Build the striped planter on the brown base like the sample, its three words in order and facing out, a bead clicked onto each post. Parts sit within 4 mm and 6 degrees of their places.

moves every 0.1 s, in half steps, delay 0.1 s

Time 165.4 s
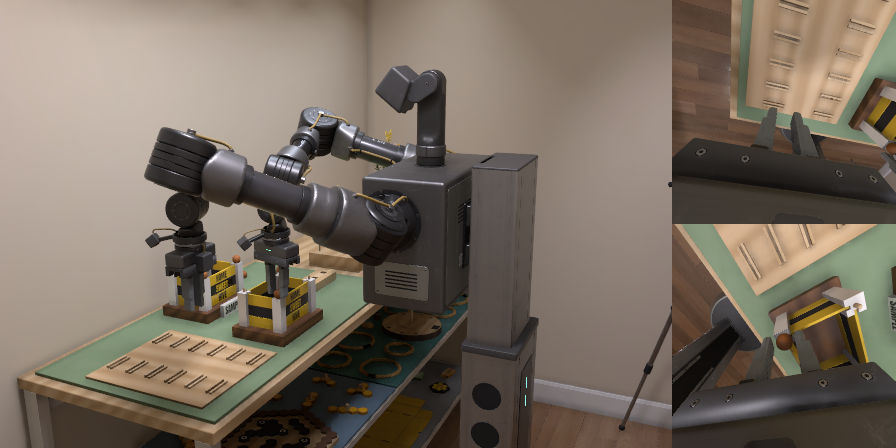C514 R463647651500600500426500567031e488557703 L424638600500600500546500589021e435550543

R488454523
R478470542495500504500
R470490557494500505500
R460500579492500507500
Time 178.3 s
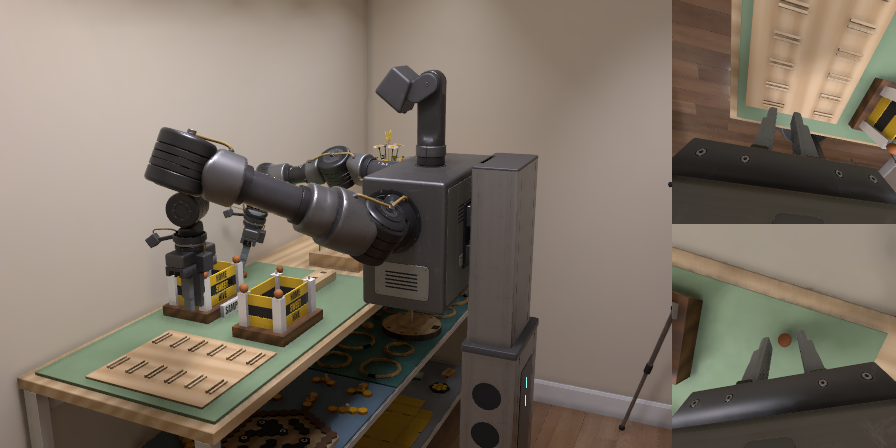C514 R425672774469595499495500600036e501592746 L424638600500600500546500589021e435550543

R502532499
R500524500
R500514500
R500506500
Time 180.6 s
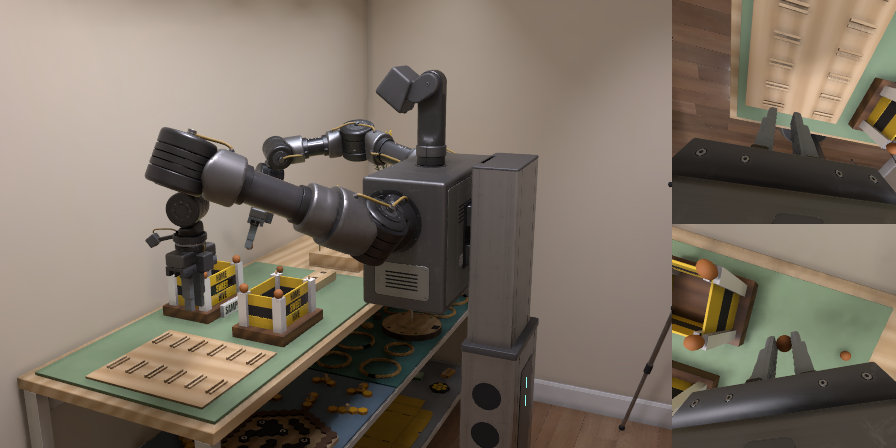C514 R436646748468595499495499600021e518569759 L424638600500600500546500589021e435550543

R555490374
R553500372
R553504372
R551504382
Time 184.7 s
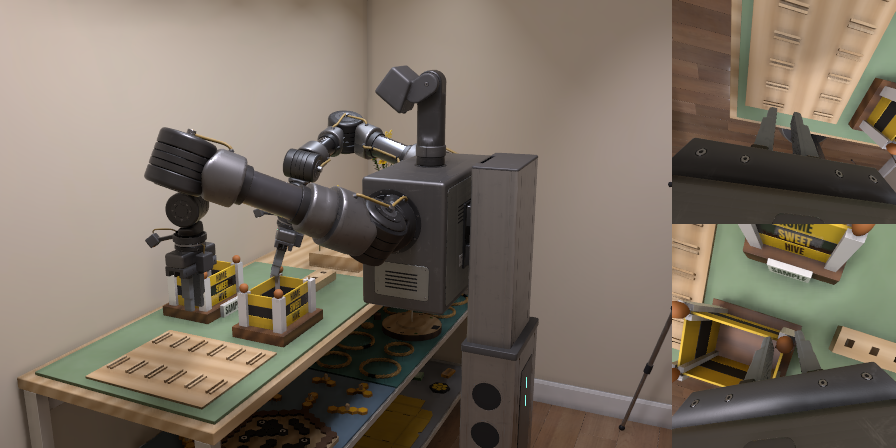C514 R458651696469595499495500600031e506565747 L424638600500600500546500589021e435550543

hold
R500476500
R501454502500500500505
R501446510
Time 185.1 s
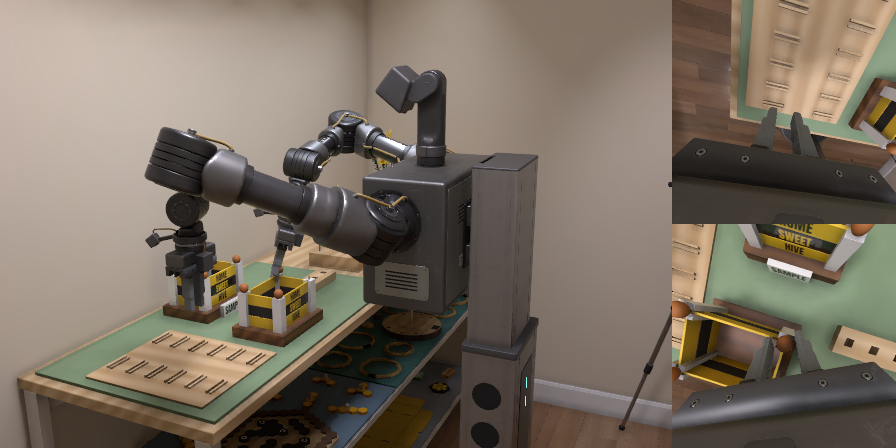C514 R457648696469595499495500600031e507562747 L424638600500600500546500589021e435550543

R500456521
R497474545499500498500
R495494571500500497500e538498538
R493506596500500497500e546508547
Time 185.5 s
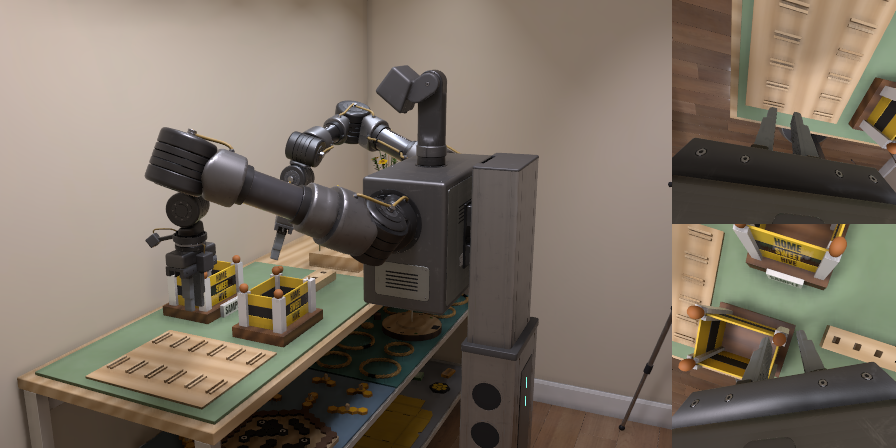C514 R457640700469595499495500600036e512559750 L424638600500600500546500589021e435550543

R493512614500500497500e551518553
R495524629499500496500e551530553
R493536636500500494500e549532548
R491550643500500494500e540538540
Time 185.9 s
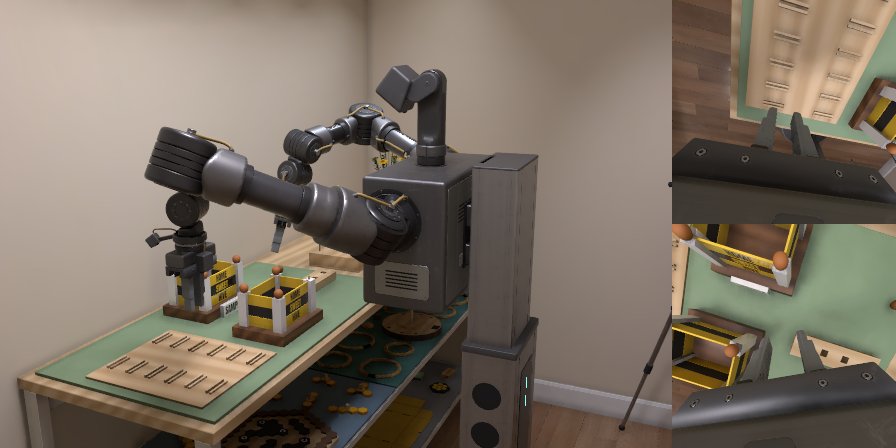C514 R456644727473596498495500600036e524564763 L424638600500600500546500589021e435550543

R490554638
R490558641502500496500
R493558638502500496500
R493560633502500496500
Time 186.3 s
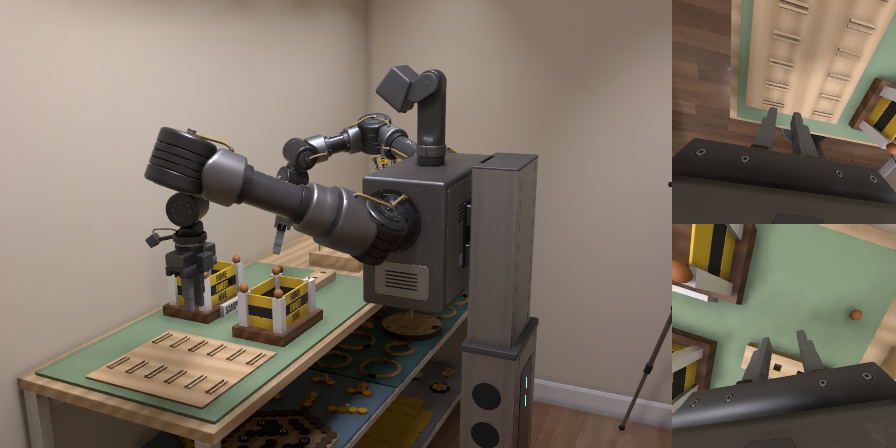C514 R454655756476597498495501600036e528573768 L424638600500600500546500589021e435550543

R491558621
R491552603502500499500
R493544577502500499500
R495532552502500499500
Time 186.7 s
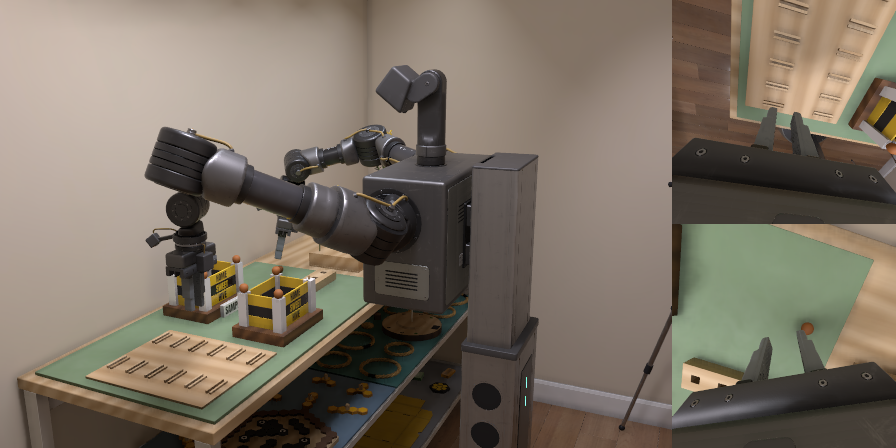C514 R453667781478598498495501600036e524581766 L424638601500600500546500589021e435550543

R496520530502500499500
R496508514
hold
hold
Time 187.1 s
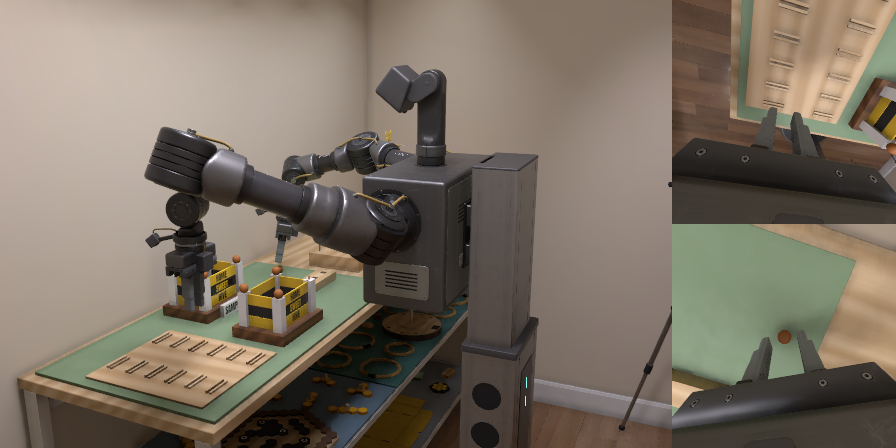C514 R452671786479598499495500600036e522583765 L424638600500600500546500589021e435550543

hold
hold
R502512499
R503524497
R503534497
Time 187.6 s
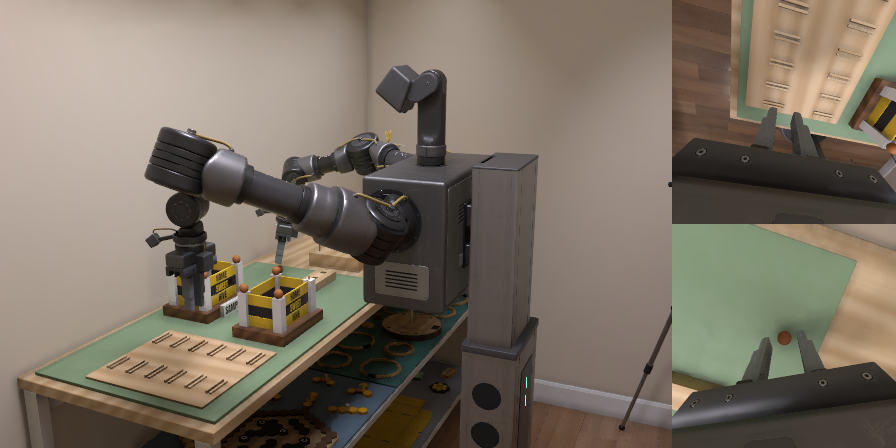C514 R452673786479598499495500600036e522585765 L424638600500600500546500589021e435550543

R502532499
R500526497
R499514498
R500506500
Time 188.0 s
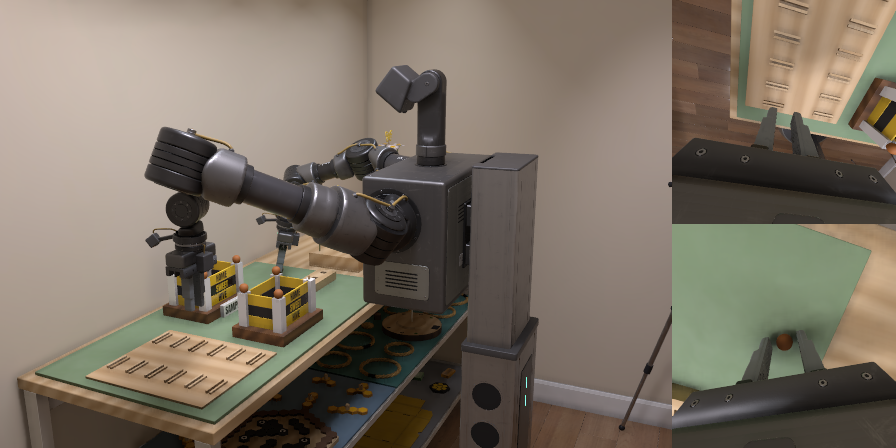C514 R452678786479598499495500600036e521588765 L424638600500600500546500589021e435550543

hold
hold
R500500500500500500464
hold
hold
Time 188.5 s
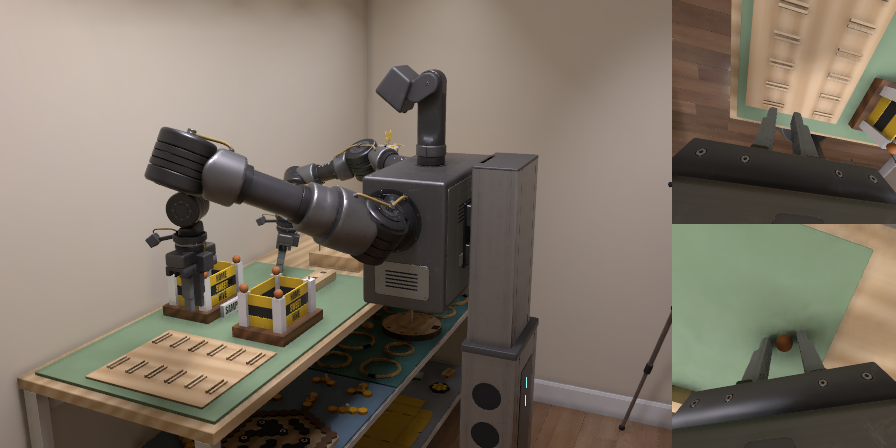C514 R452679786479598499495500600026e521588765 L424638600500600500546500589021e435550543

hold
hold
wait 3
R505474490
R507446478
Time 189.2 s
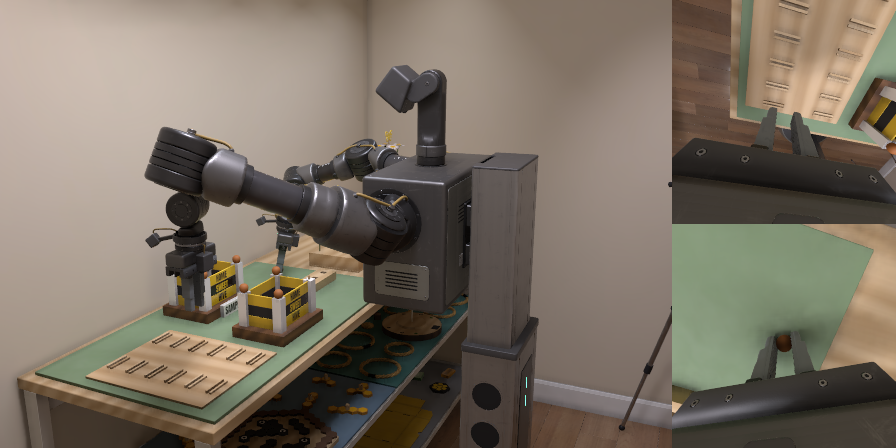C514 R452679786479598499495500600021e521588765 L424638600500600500546500589021e435550543

R513414457
R518394435e535422512
R525382410
R532388390
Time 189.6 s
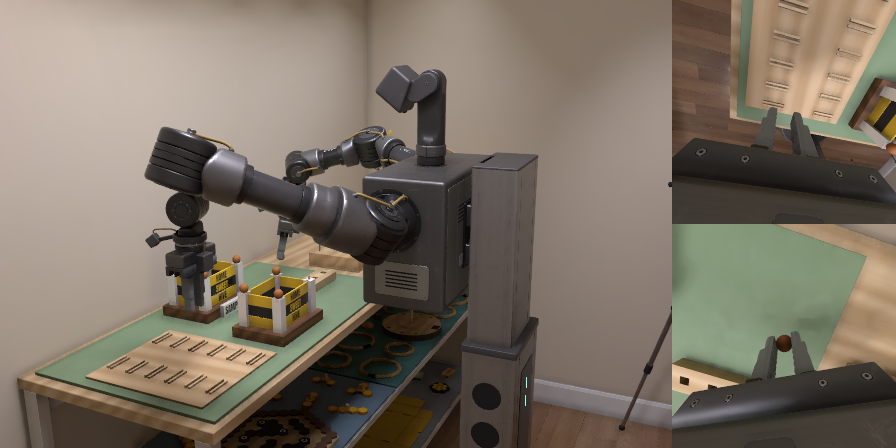C514 R455663778479598499495500600021e528577768 L424638601500600500546500589021e435550543

R536412374
R538444367
R537474362
R537492359e479480481
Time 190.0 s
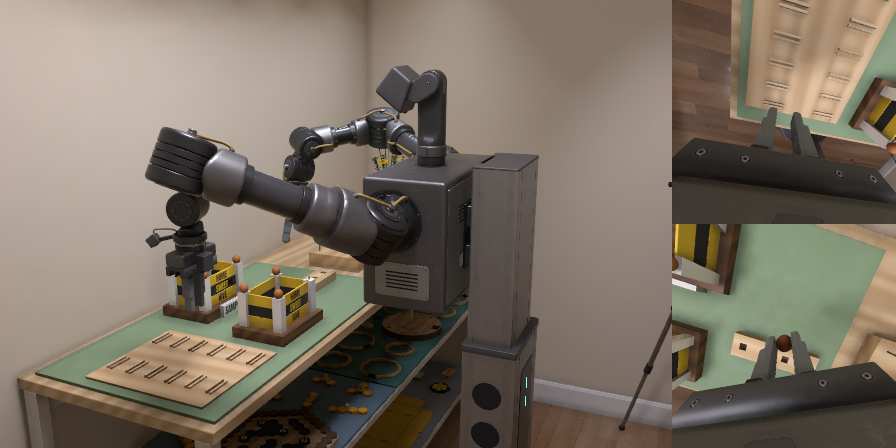C514 R463644749478598500495499600021e534564768 L424638600500600500546500589021e435550543

R537500362
R537500359
R538502361
R538502361
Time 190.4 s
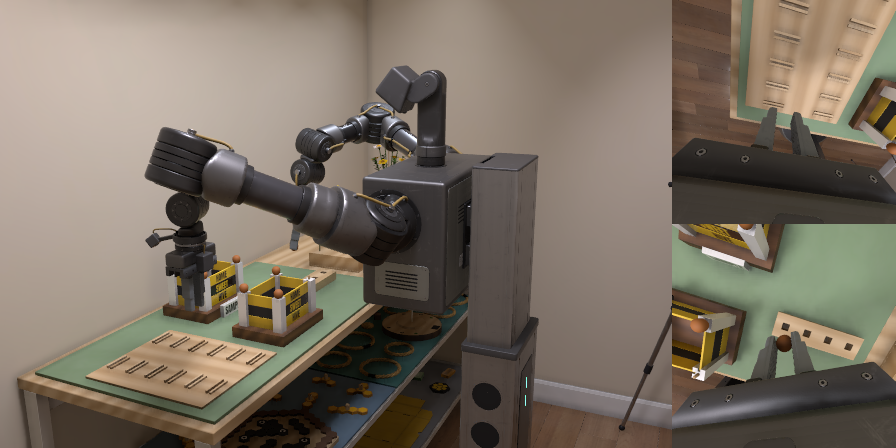C514 R470643721479598500495499600021e525560761 L424638600500600500546500589021e435550543

R537502368e428474432
R534502378
R530500397
R523500419
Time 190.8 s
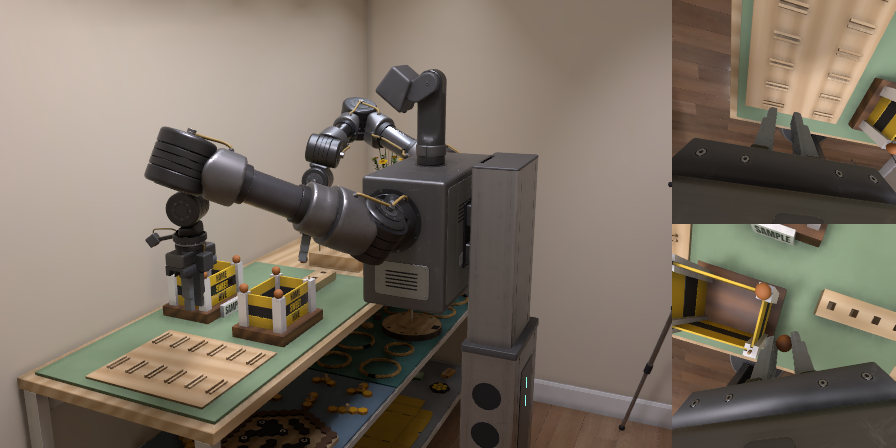C514 R478644695479598499495499600021e511555747 L424638600500600500546500589021e435550543

R515500447
R508500469
R504500486
hold
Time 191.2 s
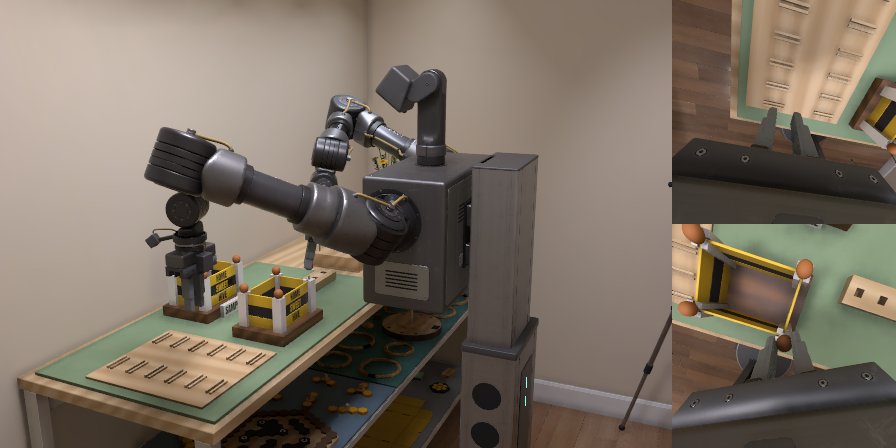C514 R480644685479598499495500600021e506554741 L424638600500600500546500589021e435550543

hold
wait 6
R500502500
R498504501
R498512501
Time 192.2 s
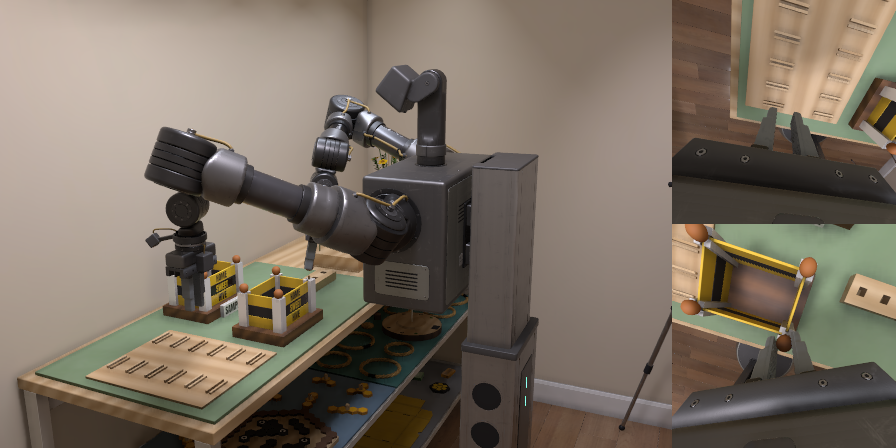C514 R480644684479598499495500600021e506554740 L424638600500600500546500589021e435550543

R500520500
R500524500
R500522500
R500512500
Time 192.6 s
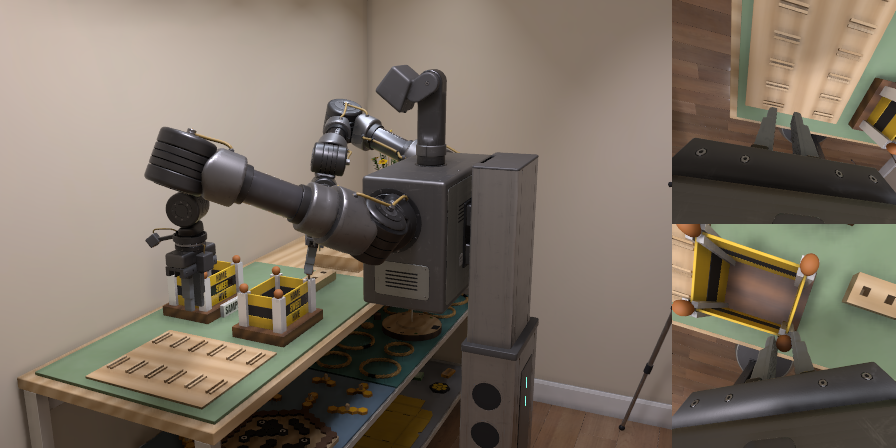C514 R480647684479598499495500600021e504557740 L424638600500600500546500589021e435550543

hold
hold
R500506500
R500514500
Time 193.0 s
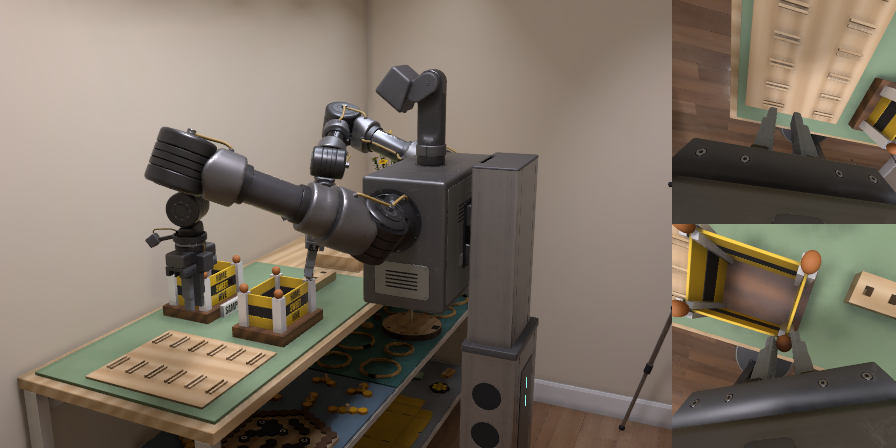C514 R480649684479598499495500600021e503559740 L424638600500600500546500589021e435550543

R500518500
R500520500
hold
hold
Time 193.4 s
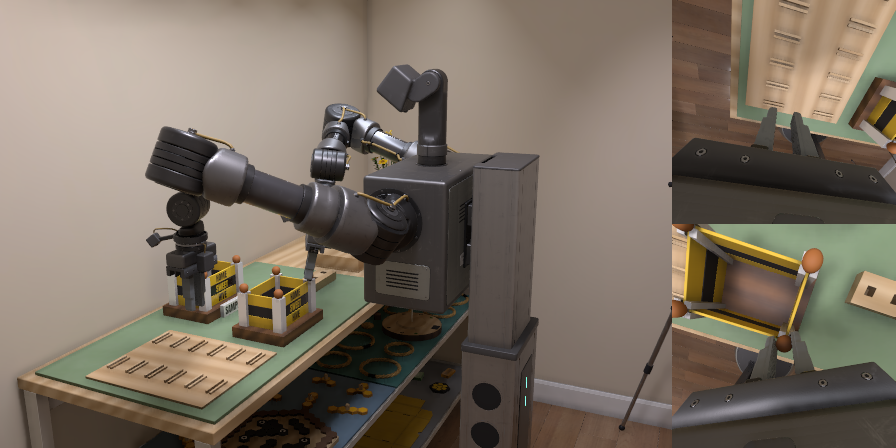C514 R480651684478598499495500600021e503560740 L424638600500600500546500589021e435550543

hold
hold
R501508502
R501502502500500497510
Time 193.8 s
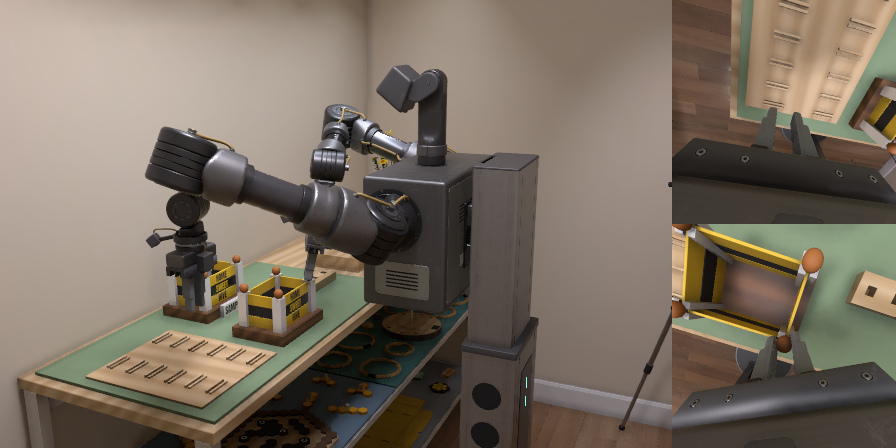C514 R480651684478598499495500600021e503560740 L424638600500600500546500589021e435550543

hold
hold
hold
hold
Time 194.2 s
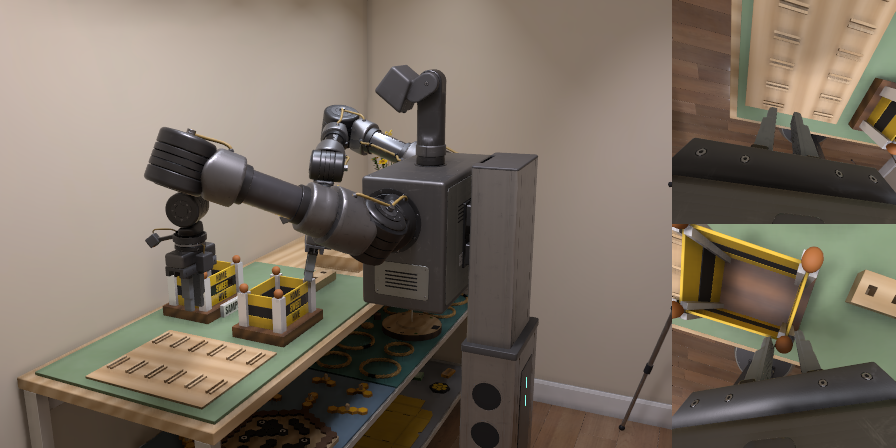C514 R480651684480598499495500600031e503560740 L424638600500600500546500589021e435550543

hold
hold
R500478500 L500500500500500500540
R501452502500500500540 L500500500500500500540
R505422512500500500540e542434512 L502500499500500500540
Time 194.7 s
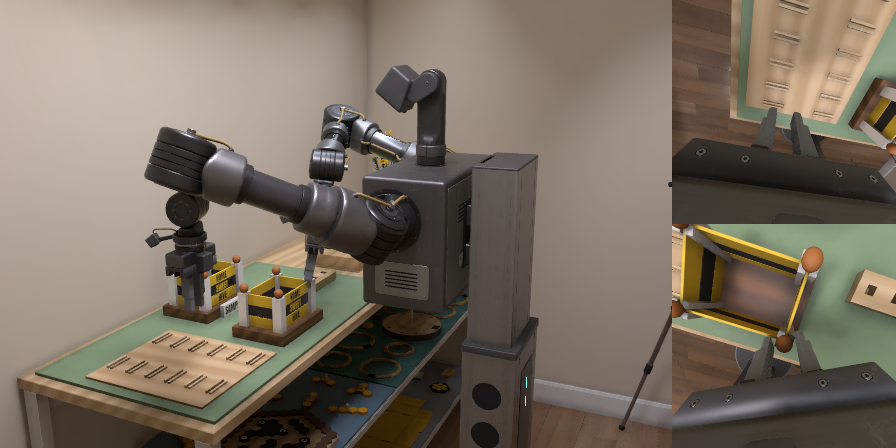C514 R480648684480598499495500600031e505557740 L424638600500600500546500589022e435550543

R512406526500500497540e562424523 L502500499500500500540
R519404547499500493540e583418532 L501498502500500500540
R527420564499500490540e591430538 L501498502500500500540
R534452585500500487540e587466552 L501500502500500500538
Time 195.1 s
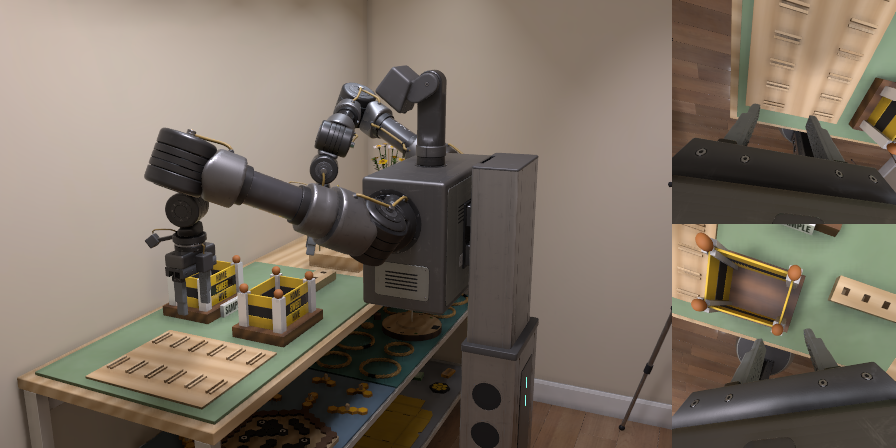C514 R483630691483598499495500600069e520541747 L424638600500600500546500589080e435550543

R541480602501500486534
R542498607501500483500e575504557 L498500501
R539502604501500483500e571494539
R534502585502500487500e557498530
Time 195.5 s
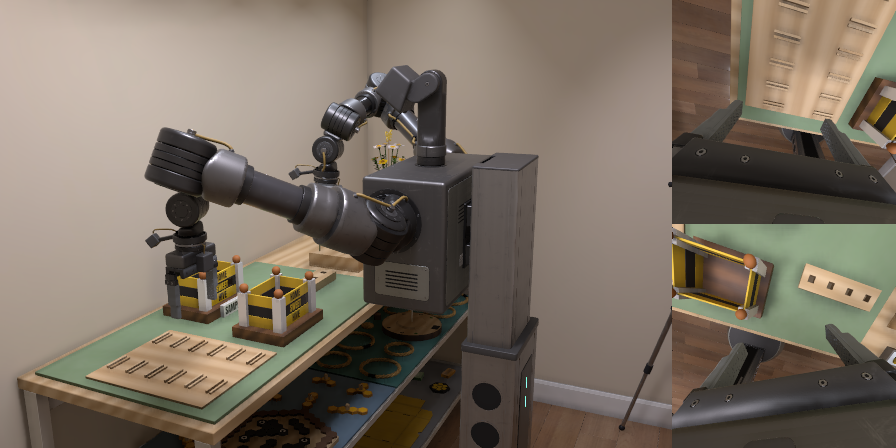C514 R491625712493600499495501600110e537540758 L424638601500600500545500589110e435550543

R527500564502500490500e543496519
R517498544502500493500e529490506
R511500528e518488500
R505500512e509492498
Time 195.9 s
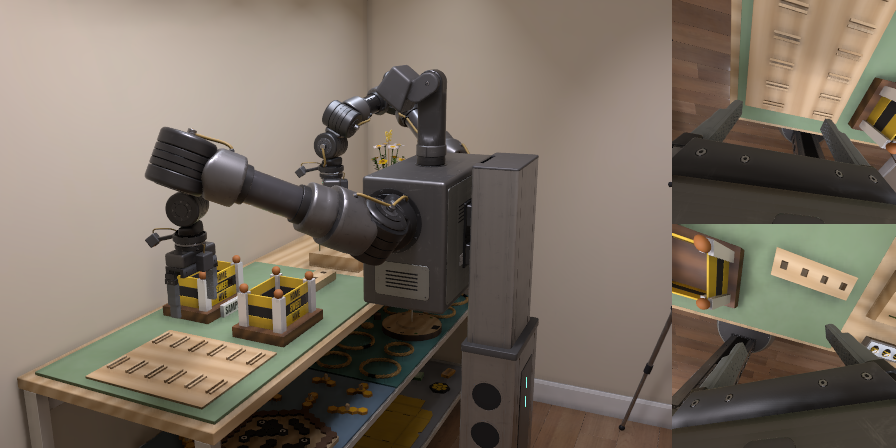C514 R496625725499600500495500600110e544539761 L424638600500600500545500589110e435550543

R503500503
hold
R500500500
hold
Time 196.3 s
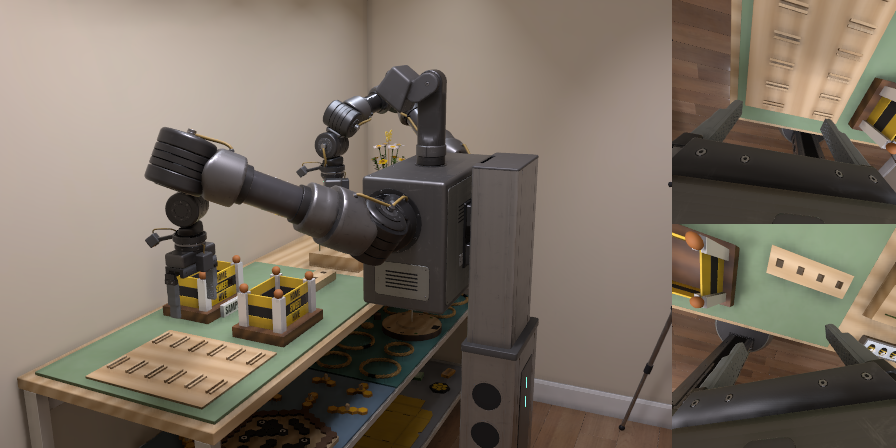C514 R497625725499600500495500600110e545538761 L424638600500600500545500589110e435550543

hold
hold
hold
hold
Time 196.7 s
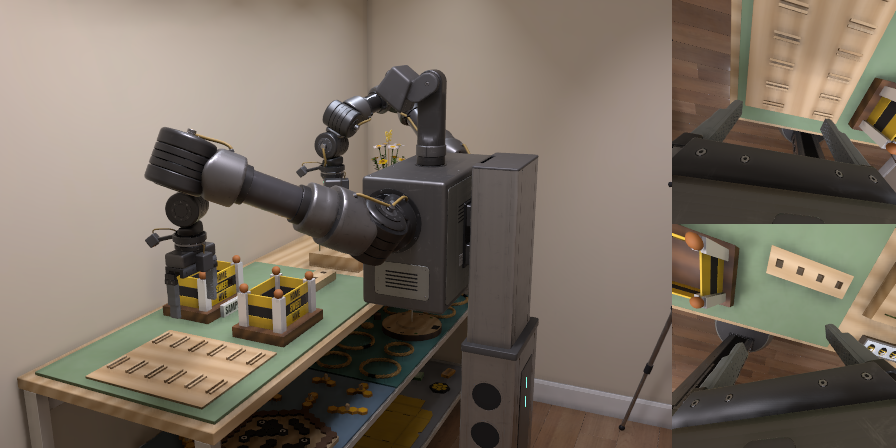C514 R497625726499600500495500600110e545538761 L424638600500600500546500589110e435550543

hold
hold
hold
hold
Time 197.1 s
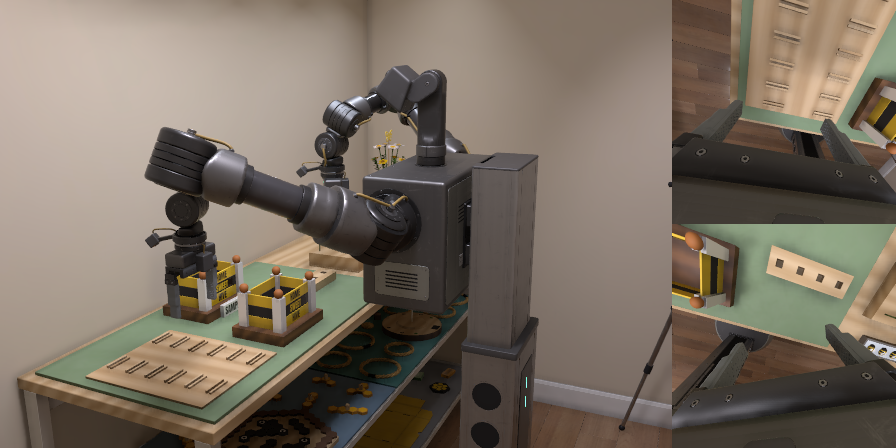C514 R497625726499600500495500600110e545538761 L424638600500600500546500589110e435550543

done
